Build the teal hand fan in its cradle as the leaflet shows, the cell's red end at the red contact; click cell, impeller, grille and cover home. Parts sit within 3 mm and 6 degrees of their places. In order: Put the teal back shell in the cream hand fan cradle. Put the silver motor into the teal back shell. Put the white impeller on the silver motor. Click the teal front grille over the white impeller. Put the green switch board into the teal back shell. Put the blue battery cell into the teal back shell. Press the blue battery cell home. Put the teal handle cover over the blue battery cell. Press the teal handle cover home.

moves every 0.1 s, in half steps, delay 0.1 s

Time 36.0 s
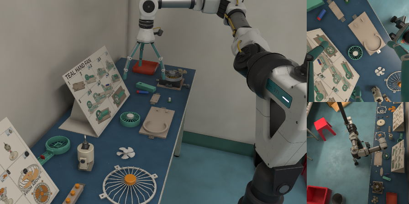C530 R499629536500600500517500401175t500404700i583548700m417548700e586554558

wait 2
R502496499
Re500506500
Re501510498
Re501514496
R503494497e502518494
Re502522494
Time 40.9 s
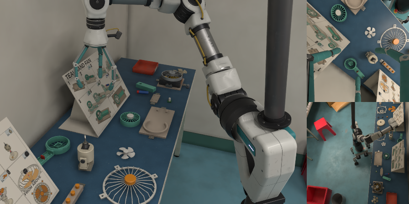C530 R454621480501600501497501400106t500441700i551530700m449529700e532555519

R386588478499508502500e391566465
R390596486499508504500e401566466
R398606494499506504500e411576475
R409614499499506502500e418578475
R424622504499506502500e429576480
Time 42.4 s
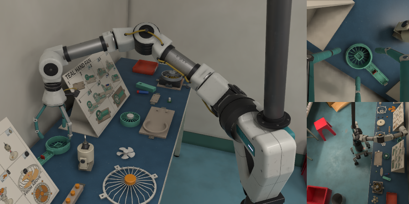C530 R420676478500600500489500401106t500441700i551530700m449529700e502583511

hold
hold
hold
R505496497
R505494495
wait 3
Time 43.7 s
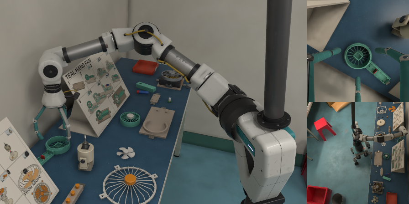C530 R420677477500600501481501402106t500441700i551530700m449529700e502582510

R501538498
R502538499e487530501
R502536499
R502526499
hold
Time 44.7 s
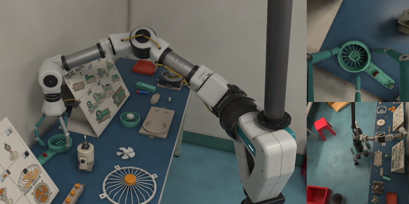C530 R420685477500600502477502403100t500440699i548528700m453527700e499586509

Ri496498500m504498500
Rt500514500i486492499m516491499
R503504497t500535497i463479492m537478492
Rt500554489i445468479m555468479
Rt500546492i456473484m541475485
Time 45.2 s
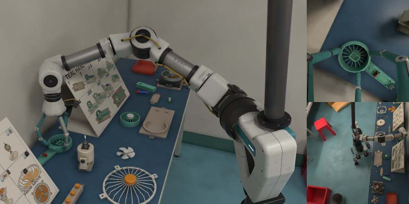C530 R420685477500600502477502403077t500442699i533521698m468520698e499586509

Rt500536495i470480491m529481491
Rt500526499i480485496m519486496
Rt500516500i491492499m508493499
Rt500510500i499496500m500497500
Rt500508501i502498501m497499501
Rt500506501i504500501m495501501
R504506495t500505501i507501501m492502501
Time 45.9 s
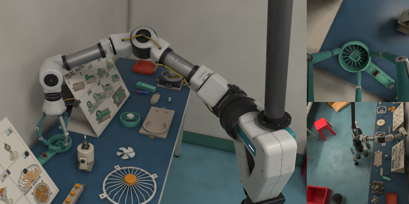C530 R420685477500600500477500403078t500442699i533522698m468521698e500586509

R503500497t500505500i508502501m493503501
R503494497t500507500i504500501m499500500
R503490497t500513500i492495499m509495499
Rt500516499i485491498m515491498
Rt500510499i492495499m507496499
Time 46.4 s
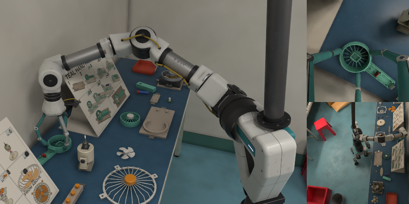C530 R420685477500600501477501403083t500445699i539523699m462522699e500586509

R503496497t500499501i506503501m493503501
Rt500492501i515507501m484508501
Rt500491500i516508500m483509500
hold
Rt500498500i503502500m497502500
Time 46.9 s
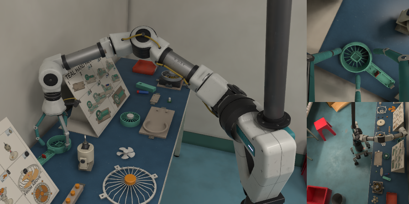C530 R420684476500600501477501403103t500441700i550528700m450529700e500586509

hold
R502494499
R502482499
R502466499
R502456499
R502452499
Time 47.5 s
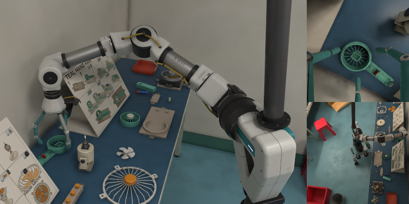C530 R419681476500600500477500403109t500439700i553530700m447531700e501584509

R504466499
R502478499
hold
hold
hold
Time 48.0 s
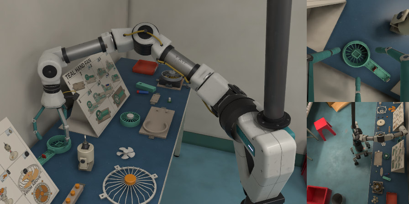C530 R420677476500600501477501403109t500439700i553530700m447531700e501582509

R505504504t500502500i499499500m501499500
R508512508t500506500i492496500m508496500
R507522510499502502500t500501500i499499500m501499500
R506528508
R503530503
R504530501500500500500
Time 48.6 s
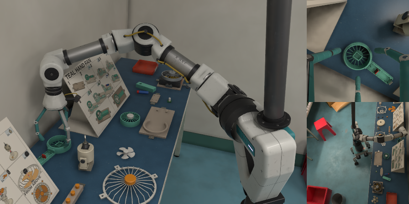C530 R420681478500600500477500403105t500441700i551529700m449529700e502584510

R502530499
R502528499
R502520499
hold
hold
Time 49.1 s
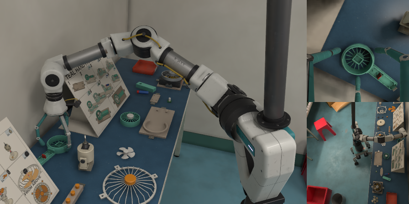C530 R420686478500600500477500403106t500440700i551529700m449529700e501585510

Rt500502500i498499500m502499500
Rt500508500i493496500m507496500
Rt500504500i494497500m505497500
Rt500521498i474485497m526485497
Rt500503500i498499500m502499500
Rt500505499i492496499m508496499
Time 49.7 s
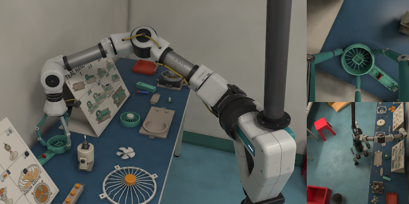C530 R420686478500600500477500403089t500448700i544525700m456525700e500586510

Rt500519497i474486495m526486495
Rt500533494i458477489m542476489
Rt500530495i460478490m540478490
Rt500523497i468482493m532482493
Rt500516499i476486496m524486496
Rt500511500i481490498m519489498
Rt500509500i485492498m515492498
Rt500509500i486493499m514493499
Rt500511499i483491498m517491498
R502492499t500514499i480489497m521490497e496512501
R502470499i478489497m522489497e499504502
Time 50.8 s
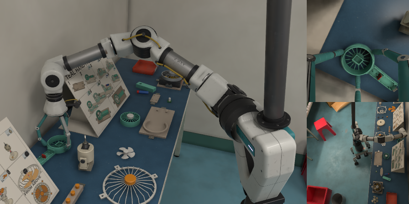C530 R420687478500600500477500403088t500450699i544525699m456525700e500586510

R505442497e507490504
R509406498500496500500i480490497m520490497e514472502
R518378497500490500500t500512499m519490498e520462503
R528364497500480500500i481491498
R540358497500470500500i482491498m518491498
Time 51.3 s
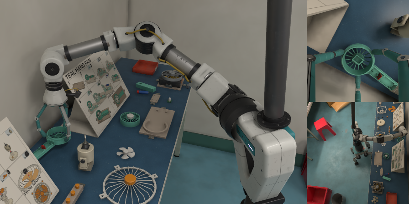C530 R421673478500600500480500402087t500450699i543525699m456525700e503582511

R554362499500458500500t500511499
R568366500501448498500i481490498m519491498
R582374504502436499500
R592384505502426499500e562472546
R599398509501418498500
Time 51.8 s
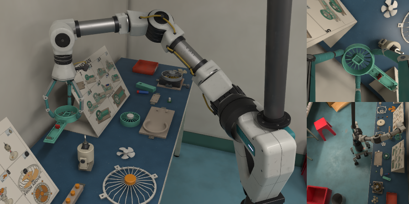C530 R432647478499600500511500401087t500450699i543525700m456525700e513571516

R603412512501414498500
R603428516501412498500
R603438518502410499500
R602450522501410498500
R599458524501410498500e554530561
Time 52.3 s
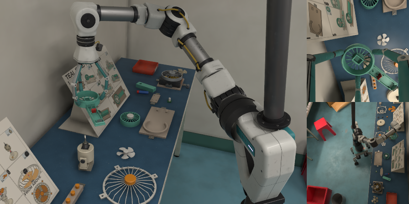C530 R453631481499600500568501427087t500450699i544525700m456525700e529569530

R598466527501412498500i481491497e551540562
R598474529501412498500e549546562
R597480531502412499500e548552559
R595486533502410499500
R594494537502410499500
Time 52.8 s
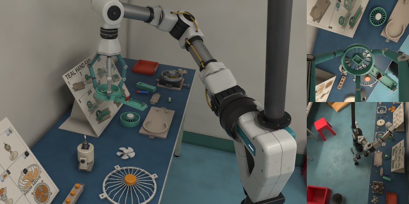C530 R470627487499600500596501472087t500450699i543525699m456525700e538575539

R591498540501410498500
R592504542501412498500i482492498m519492498
R590510544501414498500
R579516539502422499500
R567518535502434499500
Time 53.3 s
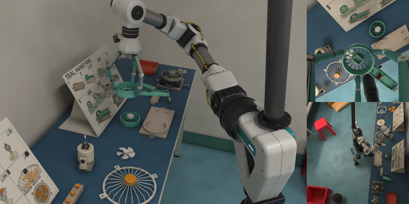C530 R487628495499600500595501530087t500450699i543525699m456526700e547588550

R558516531502442499500e536556527
R550516529501450498500e544540523
R545516525501456498500t500510499i482493498m517492498e547528519
R542518522501460498500e545526517
R538520521501462498500e543528516
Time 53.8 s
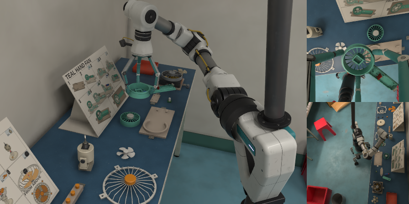C530 R497631501499600500578501562088t500451699i543526699m456526700e555598555

R536520520501464498500e542526514
R533520522500464500500t500509500i483492498e540526511
R533522522502466501500e546526513
R531524521502466501500m517493498e556510509
R531526521502466499500t500510499i482492498m519492498e571490507
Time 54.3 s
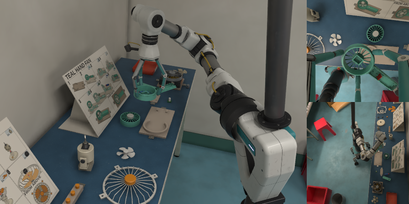C530 R504636506499600500561500579088t500450699i543526699m456526700e564602558

R531526521501468498500t500511499i481491498m520491498e583470500
R535534524501464498500e599454494
R545556533500454500500i481492498m519492498e627446486
R552582544500442500500e640458483
R555606549500440500500
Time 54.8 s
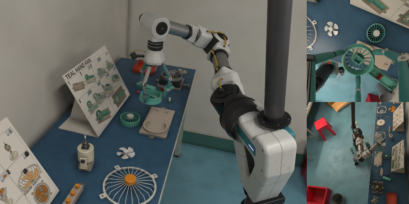C530 R510644511500600501538499592087t500451699i543526700m456526700e579597558

R549620547500446500500t500509499i482492498m518492498
R538632535500458500500
R527632524500472500500
R517620513500484500500
R509596505
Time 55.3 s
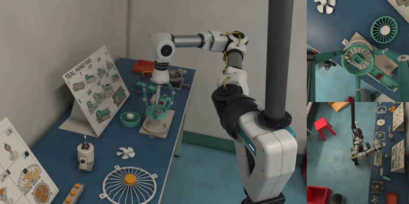C530 R518670519500600500508500600088t500451699i543526700m456526700e600595555

R506562502
hold
hold
hold
Ri483492498m518493498
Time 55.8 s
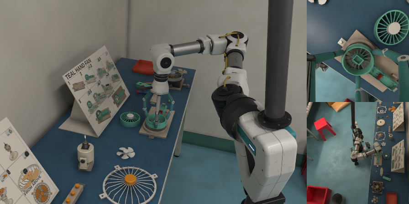C530 R519678520500600500507500600088t500451699i543526700m456526700e600595555

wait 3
R501496498
hold
hold
R501498498
hold
hold
R500506500499498502500
R499514504t500508500i483493498m517493498e501510502
R501518504
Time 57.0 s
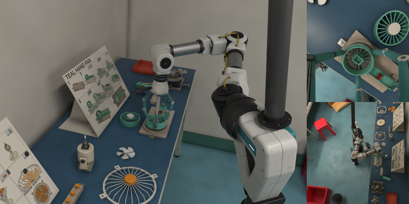C530 R518679520500600500507500600088t500451699i543526700m456526700e600595555

R501518502500498500500
R500514500t500510499i480492497m520492497
R501512498
R501512498
R502512499i481492498m519492498
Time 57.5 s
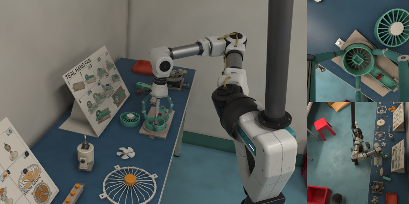C530 R518683520500600500506500600088t500451699i543526699m456527699e599596555

hold
Rt500508499i483493498m517493498
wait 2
Rt500504500i492497499m508497499
Rt500500501i500500501m500500501
Rt500499500i501500500m499500500
Rt500499500i501501500m499501500
Rt500498500i501501500m498501500
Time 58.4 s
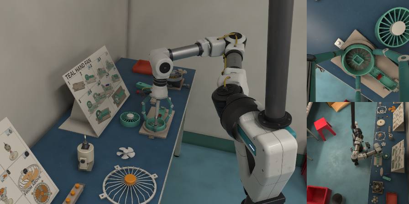C530 R518684520500600500506500600091t500450699i545527700m455527699e599596555

Rt500497500i502502500m498502500
Rt500493500i506503500m494503500
Ri507503500m493503500
Rt500497500i507502500m493503500
Ri501500500
R502488499i498499500m502499500
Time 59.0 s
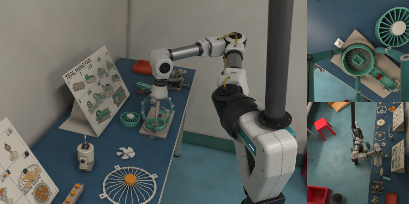C530 R518684520500600500505500600107t500443699i552530700m447531699e599596555

R504468501500502500500t500505500i494497500m507496500
R511454520500508500500t500511500i487492500m515491500
R524450548500516500500t500499500i500499500m500499500
R538456581500526500500t500502500i499499500m501499500
R549466607500534500500t500506500i497498500m503498500e586484466
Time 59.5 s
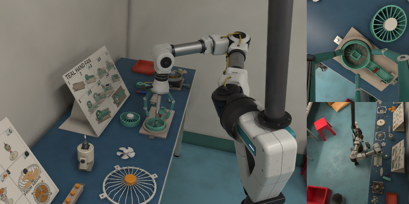C530 R520678524500600500510500599091t500447699i545526700m455526699e603595554

R555472621500540500500t500512500i490494500m511494500e587488464
R559478631500542500500t500512500i489494500m511494500e579492464
R562482634500544500500t500512500i489494500m510494500e567492467
R564486634500544500500t500512500i489494500m510494500e556494472
R564488636502544501500t500512500i489494500m510494500e544496477
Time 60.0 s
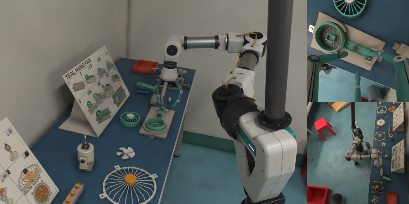C530 R530674548500600499536501593061t500464699i532519700m468519699e618592547

R564488636502544501500t500511500i489494500m510494500e532498482
R562490636502544501500t500505500i495497500m504498500e520500487
R562492636502544501500t500503500i496498500m504498500e510502494
R562492636502544499500t500503499i496498499m504498499e502504501
R564494636502544499500t500511497i486492496m514492496
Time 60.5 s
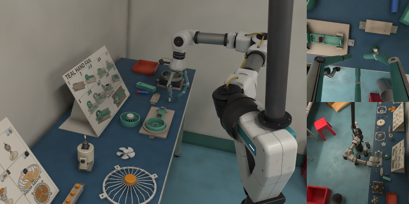C530 R541672575499600499562501579035t500477699i521512700m478512699e626591543

R564494636502544499500t500501500i499499500m501500500
R562496636502544501500t500497501i503502501m498501501
R562496634502544501500
R562496634502544501500m498501501
R564498636502544499500e454524531
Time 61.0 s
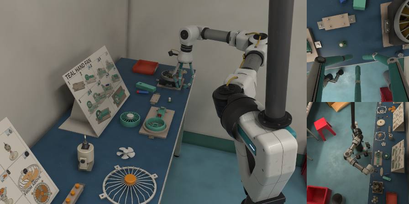C530 R553672601499600499582501557031t500478699i519511699m481511699e624592544

R562498636502544499500
R561500631502542499500
R558502626502540501500
R550512603502534501500
R536526570502524499500
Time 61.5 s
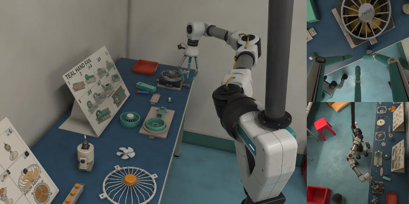C530 R564672627499600499595501532032t500478699i519511699m480511699e615596550

R520530539502514499500
hold
hold
hold
hold
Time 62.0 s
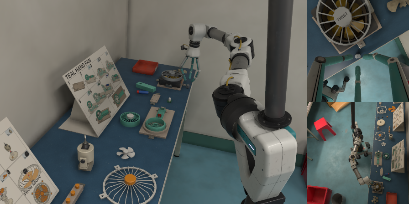C530 R568677635500600500597500524032t500478699i519511699m480511699e609600553

hold
R503508497502496501500
R503518497502492501500
R503530497502492501500
R502538499500494500500
R501542498500496500500
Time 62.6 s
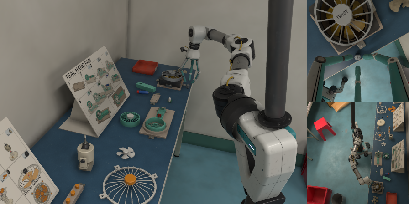C530 R568680635500600501596500527032t500478699i519511699m480511699e610601553

R501542498
R501530498
hold
hold
Rt500502500i498499500m502499500
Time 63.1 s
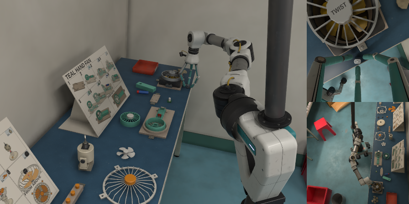C530 R568687635500600501596500528032t500478699i519511699m480511699e610604554

Rt500504500i496498500m504498500
Rt500504500m504498500
Rt500504500i496497500m504498500
Rt500504500i496497500m504498500
Rt500504500m504498500
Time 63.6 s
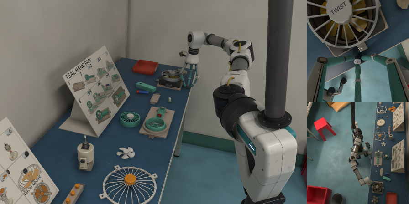C530 R568687635500600501596500528021t500483699i514508699m485509699e610604554

Rt500504500i496498500m504497500
Rt500504500i496498500m504497500
Rt500501499i498499499m502499499
Rt500505498i493496497m507496497
Rt500508497i490494495m511494495
Ri490494496
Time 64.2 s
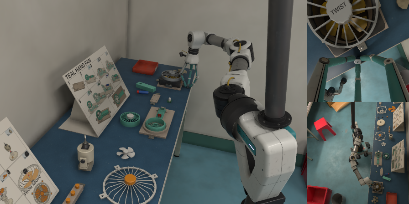C530 R568687635500600501596500528015t500486699i512507699m488507699e610604554

hold
hold
R499476489
R494456478500498500500
R482442447500494500500e522474488
